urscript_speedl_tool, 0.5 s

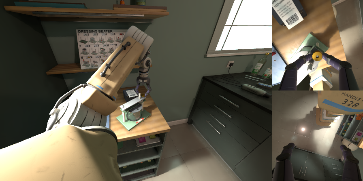R 307 142 -152, 0 100 0, -49 0 87, 126, tips 0 -74 146, 0 74 147. L 49 398 600, 0 100 0, 99 0 -13, 25, tips 0 20 145, 0 -21 145. Base. Head 61 31. Camera 567, 0 52 85, 100 0 0

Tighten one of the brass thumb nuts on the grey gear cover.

speedl(in_tool([0.000, 0.000, 0.000, 0.00, 0.00, 0.00]), a=5) # right
rq_move(0) # right
set_thumb([0.000, 0.000, 0.000]) # right
set_index([0.000, 0.000, 0.000]) # right
speedl(in_tool([-0.001, 0.000, -0.001, 0.00, -0.01, 1.89]), a=5) # left
rq_move(236) # left
set_thumb([0.000, -0.003, -0.001]) # left
set_index([0.000, 0.002, -0.001]) # left
set_base([0.000, 0.000, 0.000])
set_head([0.00, 0.00])
